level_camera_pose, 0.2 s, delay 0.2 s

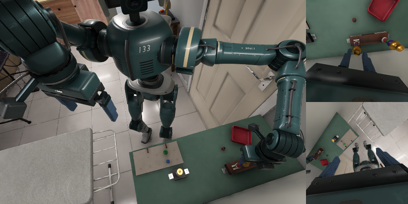R -174 288 180, 0 100 0, -96 0 29, 110. L 328 611 120, 2 100 -1, 99 -2 -10, 33. Base. Camera 1609, -6 82 56, 100 8 0
R456572295500600500404500529110 L582653280502600499599498490033 B500500500

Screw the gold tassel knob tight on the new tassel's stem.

L580643288502600499600498505033
